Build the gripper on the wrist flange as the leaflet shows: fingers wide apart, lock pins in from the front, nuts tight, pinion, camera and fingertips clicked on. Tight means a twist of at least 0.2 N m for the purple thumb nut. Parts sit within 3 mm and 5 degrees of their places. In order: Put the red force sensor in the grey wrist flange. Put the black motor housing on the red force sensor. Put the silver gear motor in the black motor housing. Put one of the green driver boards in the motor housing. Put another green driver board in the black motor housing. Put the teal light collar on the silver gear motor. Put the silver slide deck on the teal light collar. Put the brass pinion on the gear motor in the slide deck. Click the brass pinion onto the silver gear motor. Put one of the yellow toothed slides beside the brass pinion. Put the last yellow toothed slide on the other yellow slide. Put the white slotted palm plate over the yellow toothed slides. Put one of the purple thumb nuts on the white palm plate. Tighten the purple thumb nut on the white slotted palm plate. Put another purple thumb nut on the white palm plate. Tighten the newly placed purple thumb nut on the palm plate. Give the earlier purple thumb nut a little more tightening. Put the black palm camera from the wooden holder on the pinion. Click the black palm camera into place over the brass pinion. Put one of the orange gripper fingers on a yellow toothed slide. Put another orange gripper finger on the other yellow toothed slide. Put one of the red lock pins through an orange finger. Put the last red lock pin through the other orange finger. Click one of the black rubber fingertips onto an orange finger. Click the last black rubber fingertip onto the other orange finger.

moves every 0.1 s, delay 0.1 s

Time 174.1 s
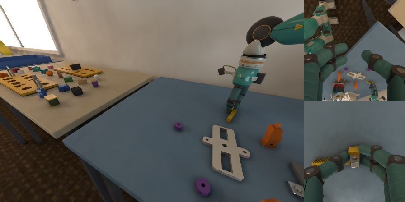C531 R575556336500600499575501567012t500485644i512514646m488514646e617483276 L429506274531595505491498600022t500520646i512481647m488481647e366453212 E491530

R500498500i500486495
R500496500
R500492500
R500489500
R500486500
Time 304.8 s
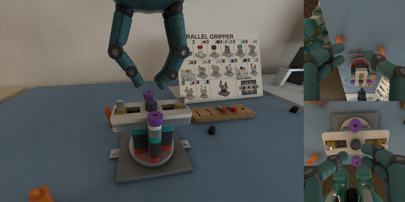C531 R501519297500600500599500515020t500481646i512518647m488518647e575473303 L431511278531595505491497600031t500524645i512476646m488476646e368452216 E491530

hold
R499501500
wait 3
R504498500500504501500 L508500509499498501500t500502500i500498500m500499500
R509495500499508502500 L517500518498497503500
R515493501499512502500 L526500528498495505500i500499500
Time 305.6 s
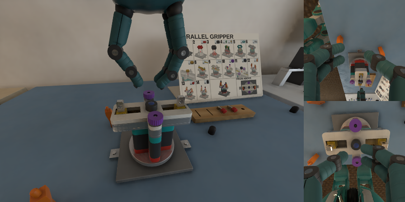C531 R502519297500600500599501511020t500481646i512518647m488518647e577472303 L433511281530595505489498599032t500525645i512476646m488476646e369455223 E491530

R518491502499515503500e523493495 L532501535497494506500e519510560
R520492501499517503500 L535502537497493507500
R521492500498517503500 L535504537498493507500
R521494500498516503500 L534509536498493507500
R520495501498516503500 L532515534498493507500
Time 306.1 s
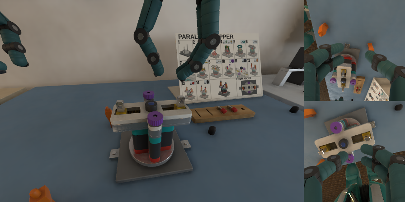C531 R512514297494600498598506482020t500481646i512518647m488518647e591470299 L450513300518598502478502597034t500526645i512475646m488476646e384460254 E491530

R520496501498517503500 L530522532499493507500
R521496501497517503500 L528528529499493507500
R522497500497516503500 L523531524499493506500
R522497501497516503500 L518531519499494506500
R521498500497516503500 L513525513500496504500
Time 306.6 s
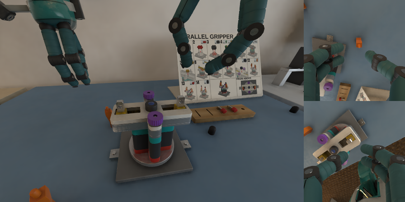C531 R524512298487599497587510452020t500481646i512518647m488518647e606469292 L465526315505600500465502594034t500526645i512475646m488476646e403466272 E491530

R521498500497516503500 L509519509500497503500
R521499500497516503500 L504510505
R521500501496517503500
R521500501496516503500
R521500501496516503500
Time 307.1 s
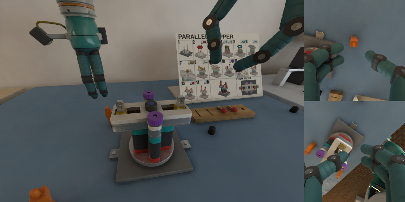C531 R535512298480598496567511427020t500481646i512518647m488518647e619467281 L468533319501600499461501592034t500526645i512475646m488476646e407469275 E491530

R522500501495516503500
R522500500495516503500
R522500501495516502500
R521500501495516502500
R519500501496514502500
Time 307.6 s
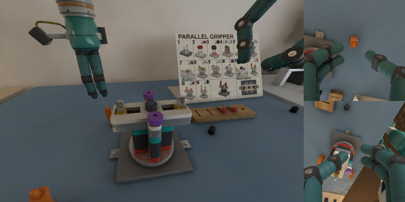C531 R547512298474596494542506409020t500481646i512518647m488518647e630463268 L468533319501600500461501592034t500526645i512475646m488476646e407469275 E491530

R517500500496513502500
R514500500496510502500
R510500500497507501500
R505500501
R501500500500501500500
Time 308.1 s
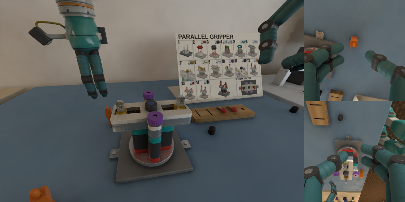C531 R554511299470595494523501403020t500481646i512518647m488518647e634459261 L468533319501600500461501592034t500526645i512475646m488476646e407469275 E491530

hold
R500500500
L500502500
L502510501
L504519501
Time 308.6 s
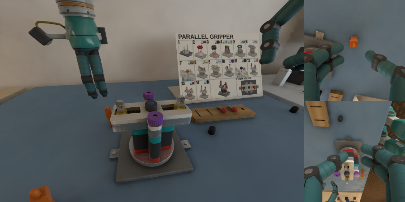C531 R554511299470595494523501403020t500481646i512518647m488518647e634459261 L468534319501600500461501592034t500526645i512475646m488476646e408470275 E491530

L505525501
L505528501501500500500
L503526501
L501521500
L500516500
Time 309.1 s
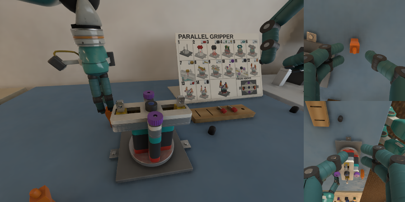C531 R554511299470595494523501403020t500481646i512518647m488518647e634459261 L470547319501600500461500592034t500526645i512475646m488476646e410477276 E491530

L499511500
hold
L500502500
Lt500496500i500504500m500503500
Lm500504500
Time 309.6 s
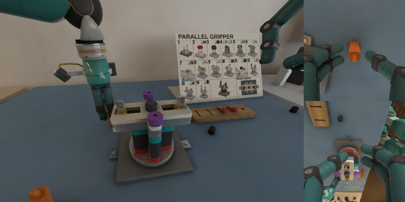C531 R554511299470595494523501403020t500481646i512518647m488518647e634459261 L470551319501600500461500592034t500526645i512475646m488476646e410479276 E491530

Lt500496500i500504500
Lt500496500i500504500m500504500
Lt500496500i500504500m500504500
Lt500496500i500504500
Lt500496500i500504500m500504500
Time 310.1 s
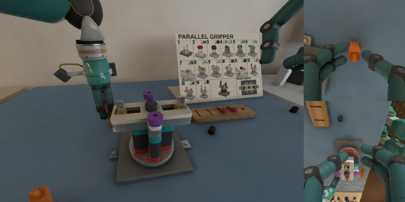C531 R554511299470595494523501403020t500481646i512518647m488518647e634459261 L470551319501600500461500592021t500520645i512481646m488481646e410479276 E491530

Lt500496500i500504500m500504500
Lt500496500i500504500
Lt500501500i500505500m500501500
Lt500497499i500502499m500502499
Lt500492497i500504498m500505498
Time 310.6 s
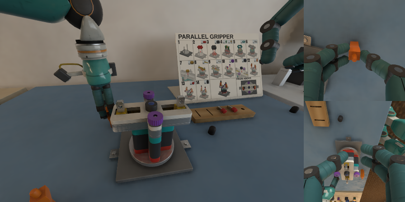C531 R554511299470595494523501403020t500481646i512518647m488518647e634459261 L470551319501600500461500592015t500518646i512485647m488484646e410479276 E491530

L500500500t500488495i500506497m500507497
Li500507497
Lt500490496i500508497m500507498
L500498500t500491497
L500496500
